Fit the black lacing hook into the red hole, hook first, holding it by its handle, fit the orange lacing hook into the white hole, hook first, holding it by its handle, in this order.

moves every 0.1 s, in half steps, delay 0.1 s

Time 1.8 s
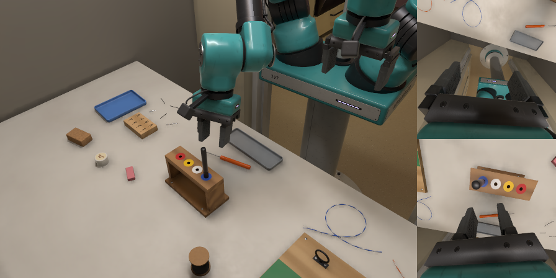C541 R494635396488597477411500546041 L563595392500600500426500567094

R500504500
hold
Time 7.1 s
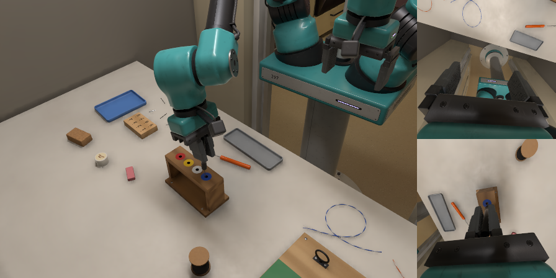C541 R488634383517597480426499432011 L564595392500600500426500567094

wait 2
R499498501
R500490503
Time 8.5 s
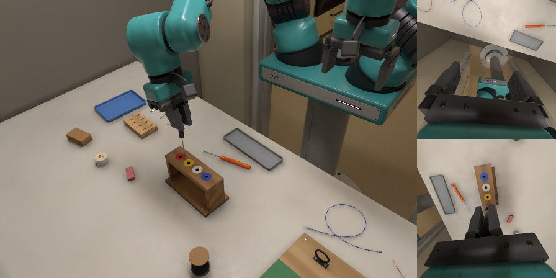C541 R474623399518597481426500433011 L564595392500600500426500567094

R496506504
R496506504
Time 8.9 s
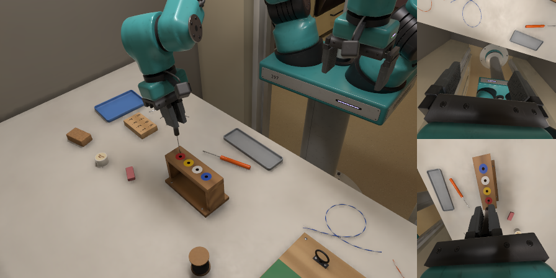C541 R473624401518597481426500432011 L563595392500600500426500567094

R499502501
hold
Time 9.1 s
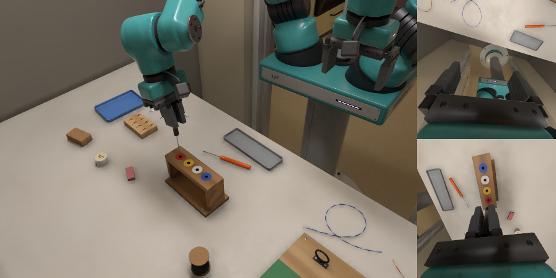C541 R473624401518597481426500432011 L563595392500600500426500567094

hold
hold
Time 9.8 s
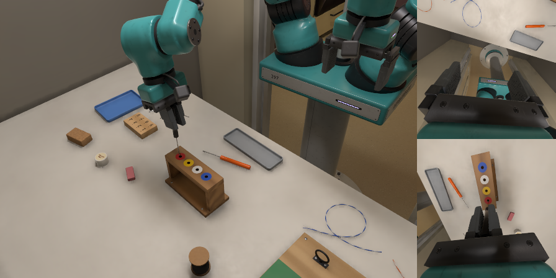C541 R472626401518597481426500432011 L564595392500600500426500567094

R500512500
R500510500
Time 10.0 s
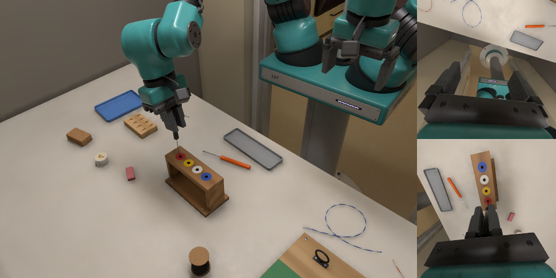C541 R473627401518597481426500432011 L564595392500600500426500567094

R500510500
R500510500
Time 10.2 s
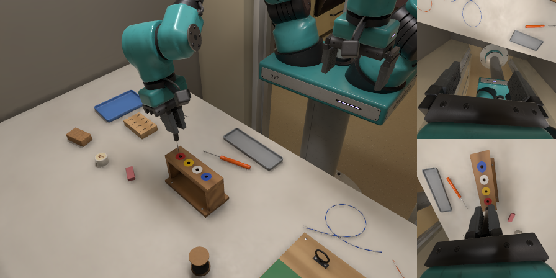C541 R472628401518597481426500432011 L564595392500600500426500567094

R500512500
R500510500
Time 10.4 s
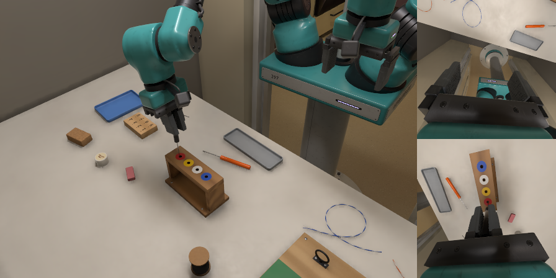C541 R472630401518597481426500432011 L564595392500600500426500567094

R500510500
R500510500
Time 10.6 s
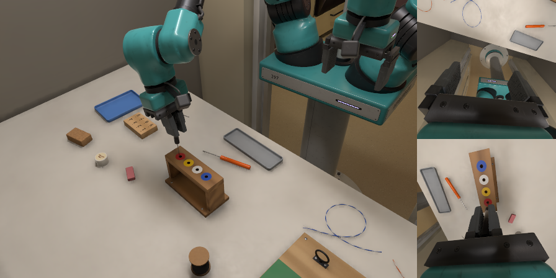C541 R473631401518597481426500432011 L564595392500600500426500567094

R500512500
R500512500
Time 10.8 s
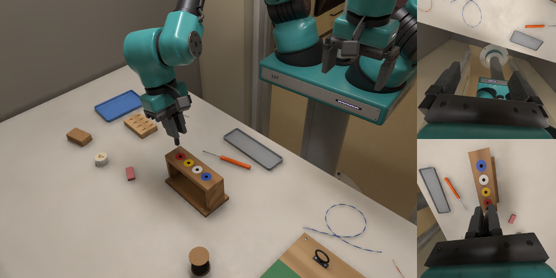C541 R472632401518597481426500432011 L564595392500600500426500567094

R500510500
R500510500
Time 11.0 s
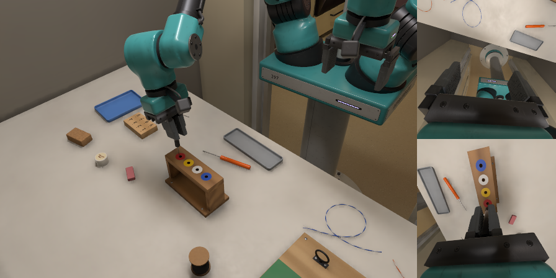C541 R472633401518597481426500432011 L564595392500600500426500567094

R500512500
R500512500
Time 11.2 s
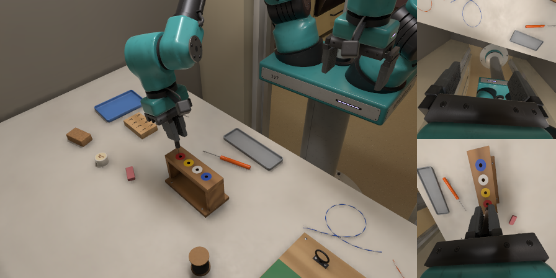C541 R472634401518597481426500432011 L564595392500600500426500567094

R500510500
R500512500
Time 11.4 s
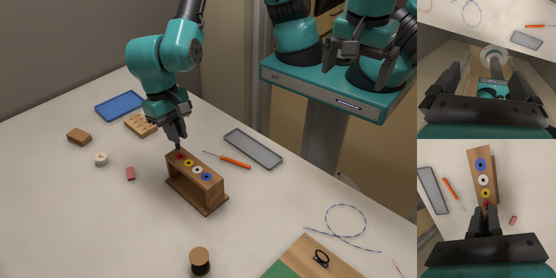C541 R473636401518597481426500432011 L564595392500600500426500567094

R500512500
R500510500
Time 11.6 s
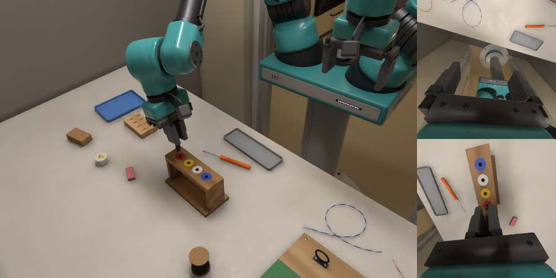C541 R473637401518597481426500432011 L564595392500600500426500567094

R500510500
R500510500
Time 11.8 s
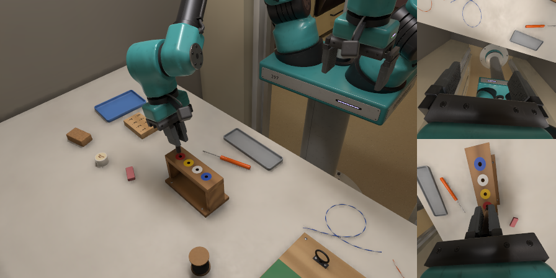C541 R473638401518597481426500432011 L564595392500600500426500567094

R500510500
R500510500
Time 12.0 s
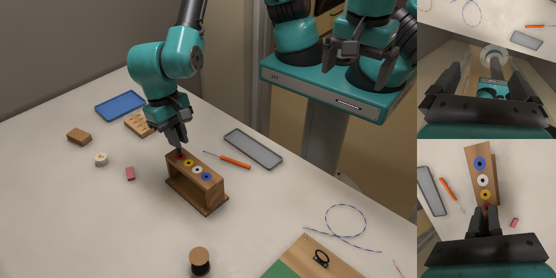C541 R473639401518597481426500432011 L564595392500600500426500567094

R500512500
R500512500
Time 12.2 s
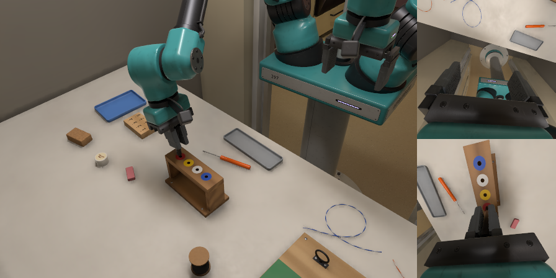C541 R473640401518597481426500432011 L564595392500600500426500567094

R500512500
R500512500
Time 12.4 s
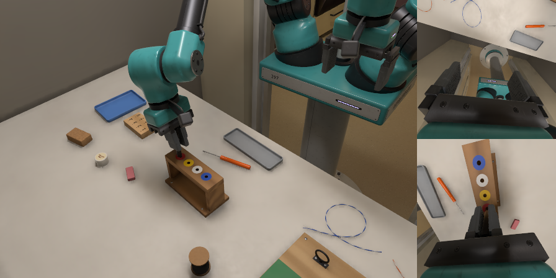C541 R473642401518597481426500432011 L564595392500600500426500567094

R500512500
R500500500
hold
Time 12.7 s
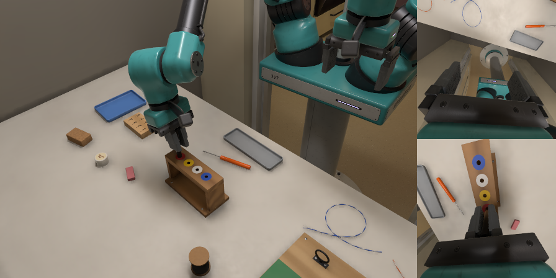C541 R473641401518597481426500432011 L563595392500600500426500567094

hold
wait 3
R500500500500500500525
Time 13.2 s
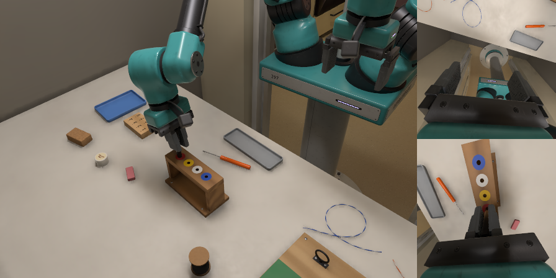C541 R473642401518597481426500432011 L564595392500600500426500567094

hold
hold
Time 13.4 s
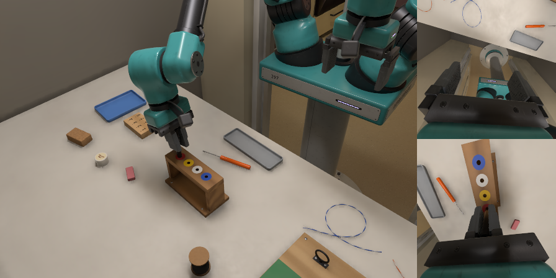C541 R473642401518597481426500432021 L564595392500600500426500567094

hold
hold
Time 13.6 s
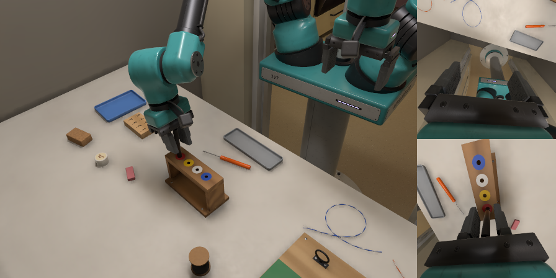C541 R473642401518597481426500432036 L564595392500600500426500567094

hold
R500498500 L497502500500502500465
R499492501 L487514505500510500500
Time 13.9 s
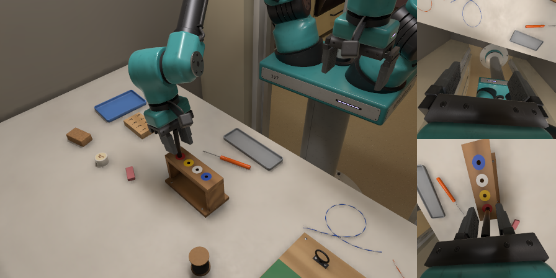C541 R473642401518597481426500432036 L563595392500600500426500567093

R496480504 L474530511500520500460
R493462507 L454550518500532500460
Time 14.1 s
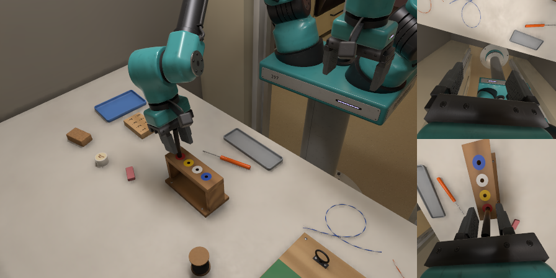C541 R472640401518597481426500432036 L562597393500600500429500571076

R491446513500500500505 L442566523500542500461
R491440522 L436574526500548500500
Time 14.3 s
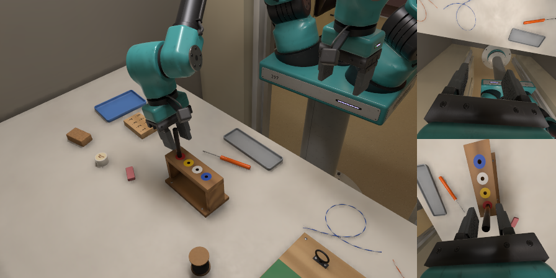C541 R472636402518597481426500432036 L556603395500600500440500580058

R493446534500500500525 L435574527500550500500
R499464558 L432574527500550500500
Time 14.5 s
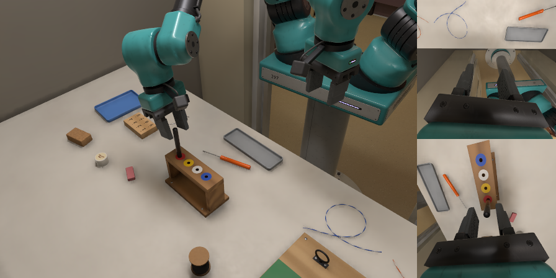C541 R471629405518597481426500432036 L549611398501600500456500590040

R502484575500500500534 L433574526499548501500
R505494566 L433574526499548501500
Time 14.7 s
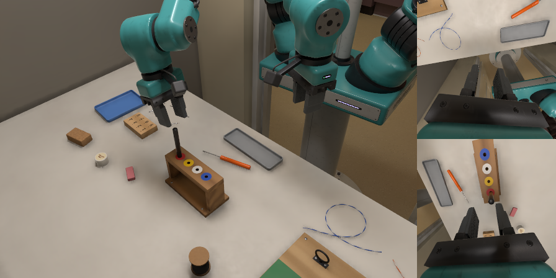C541 R471626412518597481426500432040 L541620401501600500473500596032

R505498545 L435574524500548500500
R502498521 L433574526501548501500
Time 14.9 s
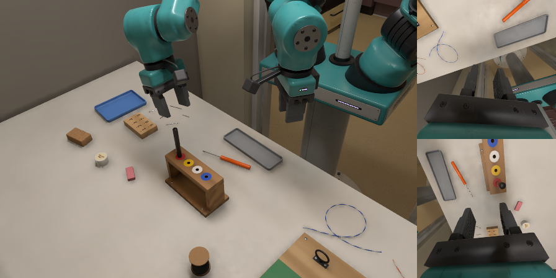C541 R471625418518597481426500432058 L534628404501600500491500600032

R500498506 L433574526500548503500
L433574526499548501500
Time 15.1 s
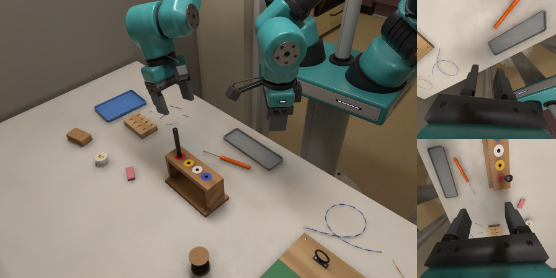C541 R471625420518597481426500432070 L527636406500600500510500600032

L435574524500548500500
L439572523500546500500
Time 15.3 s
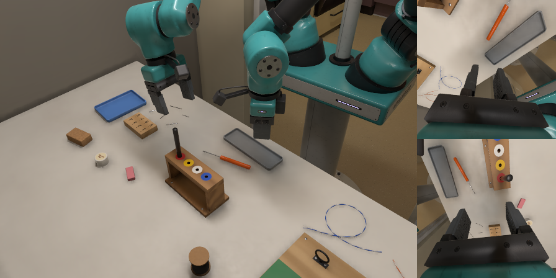C541 R471625420518597481426500432070 L519644409500600500528500596032

L449570521499538501500
L465564514499524501500
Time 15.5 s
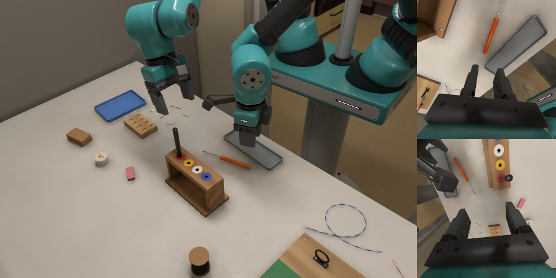C541 R471625420518597481426500432070 L513652412501600500544500590032

L485554505501512501500
L496538502
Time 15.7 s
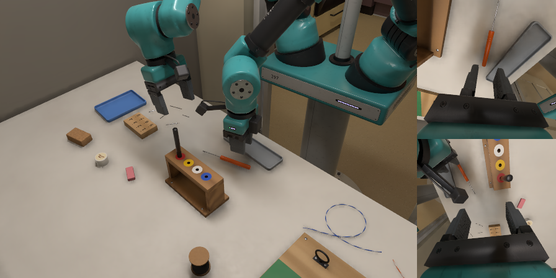C541 R471625420518597481426500432070 L510659413500600500550500586032

L500524500
L500512500
